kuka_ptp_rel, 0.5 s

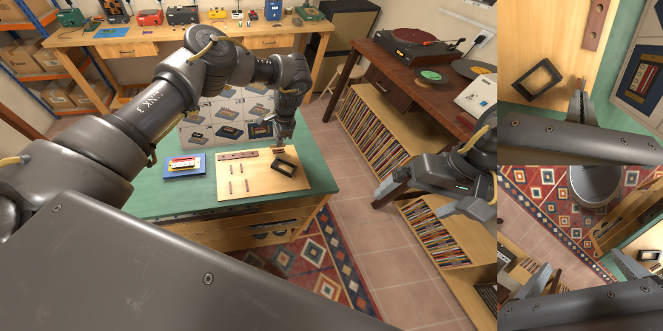R joints 116 39 -94 136 -84 23 -173, 391 -239 236, 0 0 -100, 0 100 0, 110. L joints 96 1 -118 60 -68 18 90, 624 89 62, 0 0 -100, 87 49 0, 3. Torso joints 748. Base. Head 21 54. Camera 119 25 594, 55 21 -81, 35 -94 0

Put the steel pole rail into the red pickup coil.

R: PTP_REL {A1 0.09, A2 0.26, A3 0.00, A4 -0.04, A5 -0.05, A6 0.11, A7 -0.29}
L: PTP_REL {A1 4.95, A2 18.41, A3 3.22, A4 27.32, A5 -1.41, A6 -7.45, A7 6.58}
L: GRIP(0.0)
SET_torso({t1 -1.0})
